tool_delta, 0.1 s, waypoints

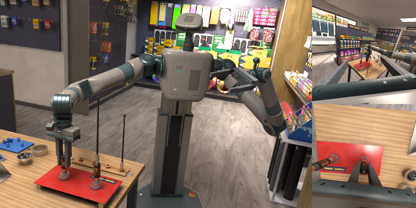R -329 595 970, 0 100 0, -93 0 37, 26. L 323 253 1197, -88 12 -46, -47 -30 83, 128. Base. Camera 695, 3 30 95, 100 -8 0

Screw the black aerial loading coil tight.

R496500500500500614474 L500501499500500500500 B500500500
